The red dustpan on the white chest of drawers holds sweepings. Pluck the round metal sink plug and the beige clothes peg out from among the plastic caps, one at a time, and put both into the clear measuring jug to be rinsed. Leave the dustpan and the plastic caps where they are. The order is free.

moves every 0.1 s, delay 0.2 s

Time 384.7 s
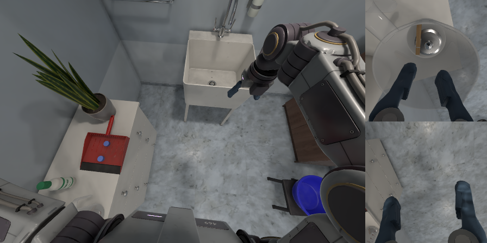C569 R553587309500600500599500490072e553532241 L387651194500600499576499435029e387566242

L500446501501500500535e523461505
L501459500e520467502
L501472500e515477501
L500485499e508487500
hold
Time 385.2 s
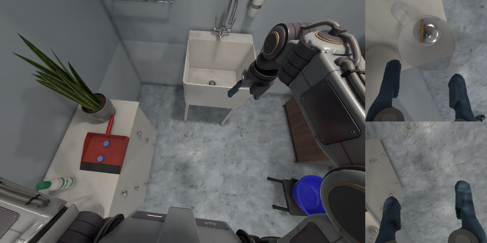C568 R551591306500600500599500489072e551536238 L384633193499600500575500434072e394556244

hold
hold
hold
hold
hold
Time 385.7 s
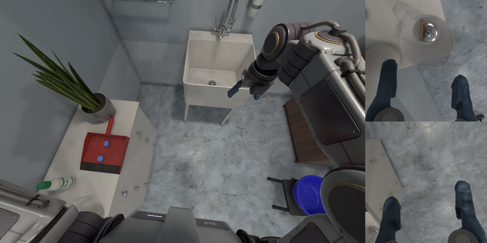C568 R551591306500600500599500489072e551536238 L384632193500600500575500434072e395555244

hold
hold
hold
hold
hold
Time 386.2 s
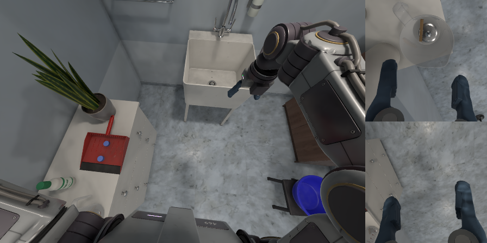C568 R551591306500600500599500489072e551536238 L384632193500600500575500434072e395555244

done
